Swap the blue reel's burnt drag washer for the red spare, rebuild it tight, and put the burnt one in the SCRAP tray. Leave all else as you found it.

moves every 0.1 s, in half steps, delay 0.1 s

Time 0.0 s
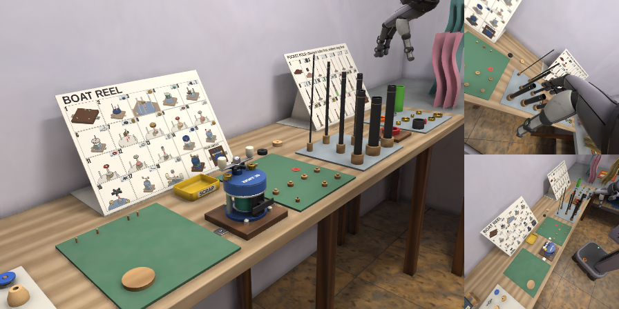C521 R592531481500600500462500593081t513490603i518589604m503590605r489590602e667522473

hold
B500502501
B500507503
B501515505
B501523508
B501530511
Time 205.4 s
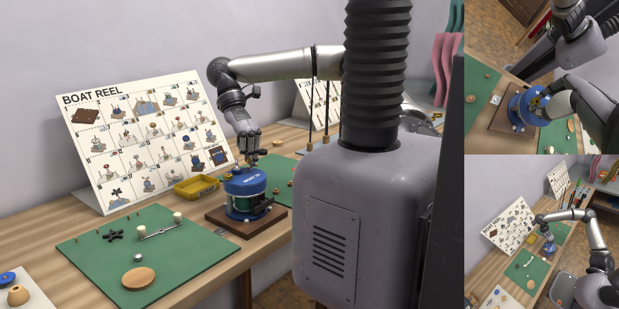C521 R507578449500600500542499409006t513527604i513551605m506538553r491535548e565531454

R499482498
R494478496500504500500
R476470492500528500500e497496499
R452462489500556500500
R420464484500578500500
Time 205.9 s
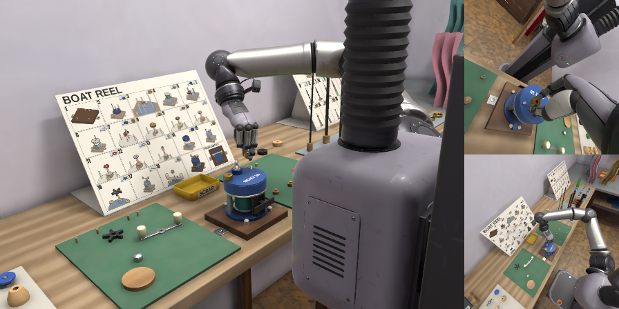C521 R505574449500600500533500406006t513527604i513551605m506538553r491535548e565530454

R395470479500584500500
R380484475500586500500
R375496474500586500500
R375508474500588500500t499512496r500501499
R375518474501588502500
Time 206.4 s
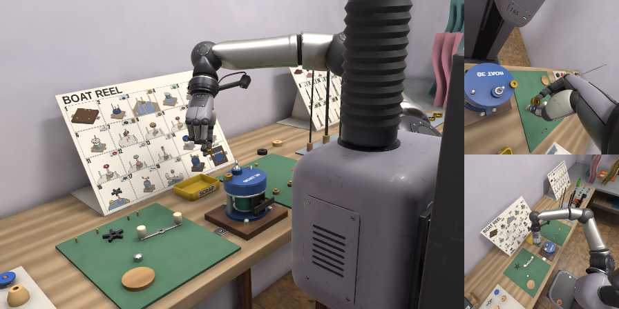C521 R481570444501600500471500404006t513527604i513551605m506538553r491535548e558526452

R377532474501588502500
R382546474501586502500
R392564476501586502500t502511497
R402578478501588502500
R421590481503588501500
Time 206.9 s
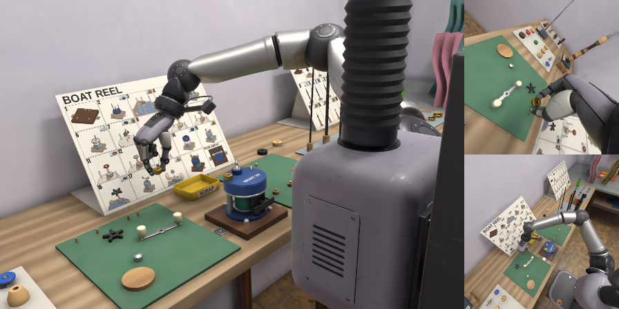C521 R456579439501600499419500442006t511527604i513551605m506538553r491536547e546522447

R441594485503586501500
R462588490503586501500
R479576493501582502500
R490560498502558504500
R498546501
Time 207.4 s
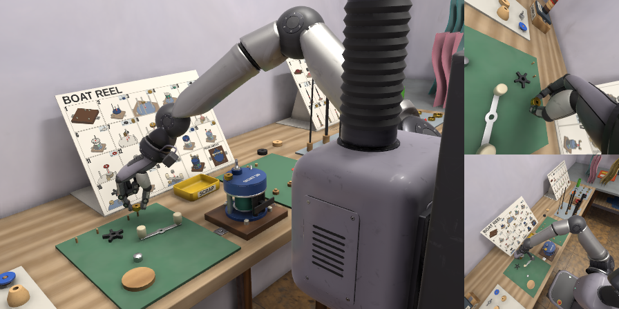C521 R445598436501600499400501501006t511526604i513551605m506538553r491536547e531513433

R501530502503510501500
Rt503512496
hold
hold
hold
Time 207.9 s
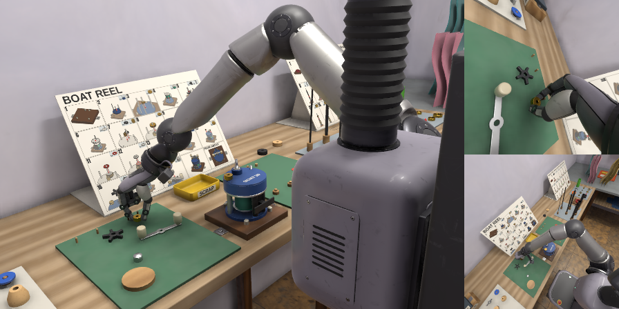C521 R445603437500600500400500509006t513527604i513552605m506538553r491536547e525512427

hold
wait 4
R502500499
R502504499
R502508499
R500512500
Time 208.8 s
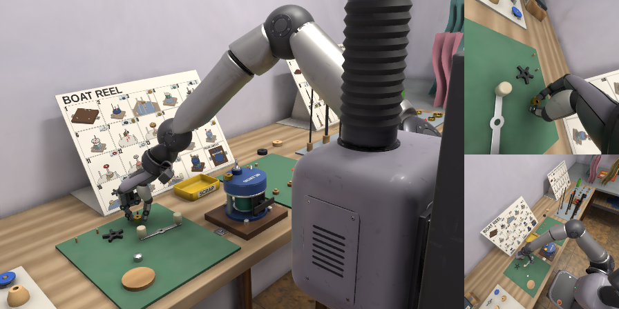C521 R445603437500600500400500509006t513527604i513552605m506538553r491536547e525512427

R500512500t500511497
R500512500
R502508499
R499498498
R502498499
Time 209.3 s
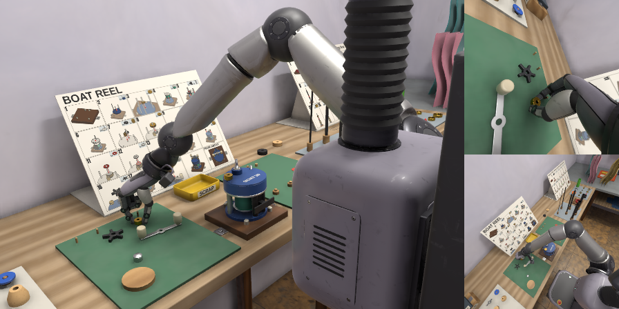C521 R445605437500600500400500509006t513526604i513551605m506538553r491536547e525513428

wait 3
R499498498
Rt501510497i501491497
Rt500504499i500497499
Rt500499500i500501500
Rt500498500i500502500
Rt500496500i500503500
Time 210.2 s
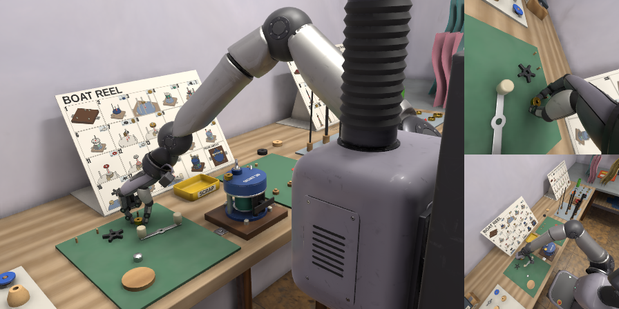C521 R445605437500600500400500509008t512525604i513553605m506538553r491536547e525513428

Rt500496500i500504500
Rt500496500i500505500m500500503r500499503
Rm500498506r500499504
Rm500498506r500499504
Rm499499506r500499505
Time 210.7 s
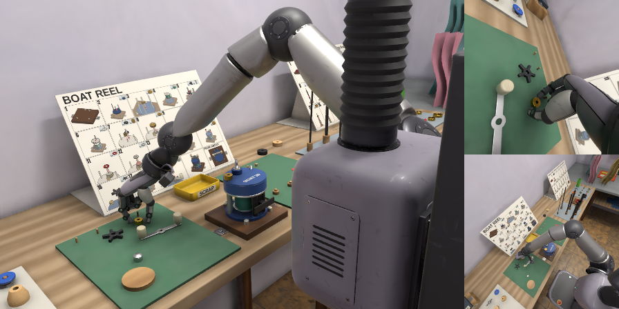C521 R445605437500600500400500509015t512521604i513558605m506537557r491535550e525513428

Rr500499504
R501490497m500500502r500499504
R501480497m500501502
R502470499
R502466499500502500500
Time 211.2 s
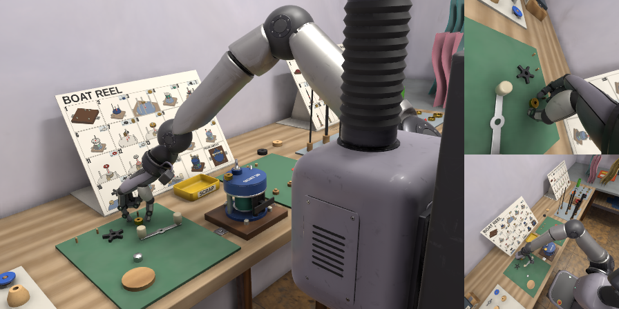C521 R445603437500600500400500509015t512520604i513559605m505536562r491534555e525512427

R502452499500514500500
R506434499500528500500
R521416498500540500500
R537404497500544500500
R557404498500546500500
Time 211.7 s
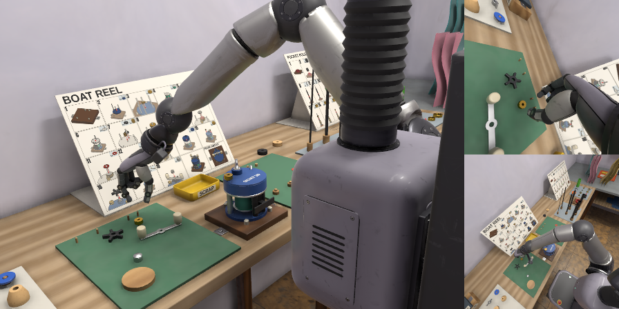C521 R447590437500600500403500526015t512520604i513559605m505537562r491534555e528504419

R573412499500544500500
R571436498500536500500
R557460498499526498500
R544478498499520498500
R538484501499516498500
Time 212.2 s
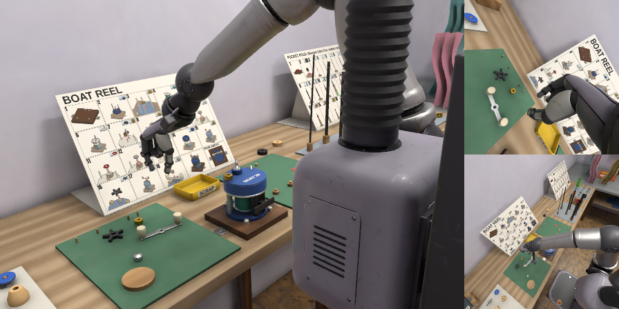C521 R461575437499600500414500551015t512520604i513559605m505537562r491534555e539493400

R538486499499514498500e530488485
R539486498501514497500e548488520
R546486497501518497500e570490554
R552486501502520499500e584496574
R555486502501522502500e586506578
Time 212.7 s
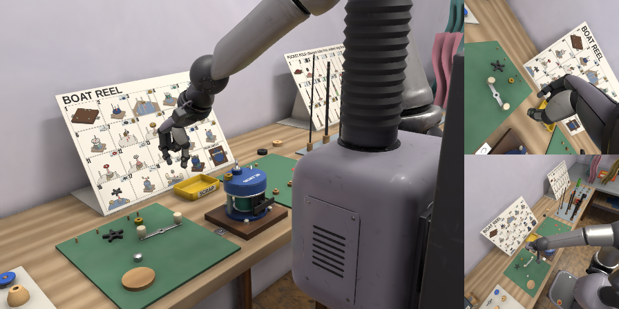C521 R470572436501600499421501561015t512520604i513559605m505537562r491534555e547490400

R557488502501524502500e585514576
R570492501501530502500e588522577
R580498500502538499500e586530573
R579504501502544499500e572530558
R567510500502544499500e550526542
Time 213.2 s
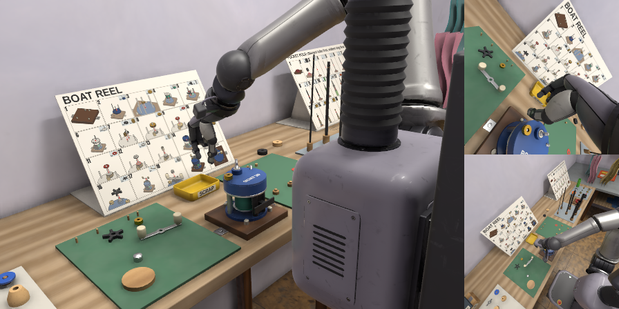C521 R485571437500600499437500577015t512520604i513559605m505537562r491534555e567493417

R551516499500530500500e534524537
R537520497e526522534
R521516498e515516526
Re506510512
hold
